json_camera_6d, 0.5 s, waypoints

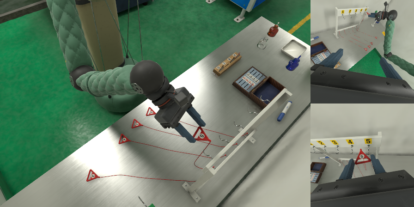R 116 77 609, 66 69 30, -55 71 -43, 49. L 303 -470 728, -32 93 19, -94 -28 -17, 110. Camera 1767, 3 -50 -87
{"right": {"position": [0.116, 0.077, 0.609], "rotation": [0.511, -0.113, -0.852, -0.555, 0.714, -0.427], "gripper": 0.049}, "left": {"position": [0.303, -0.470, 0.728], "rotation": [0.108, 0.229, -0.967, -0.943, -0.285, -0.173], "gripper": 0.110}}

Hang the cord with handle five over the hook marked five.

{"right": {"position": [0.087, 0.122, 0.606], "rotation": [0.510, -0.113, -0.853, -0.556, 0.713, -0.427], "gripper": 0.047}, "left": {"position": [0.302, -0.470, 0.728], "rotation": [0.107, 0.229, -0.967, -0.943, -0.285, -0.172], "gripper": 0.110}}
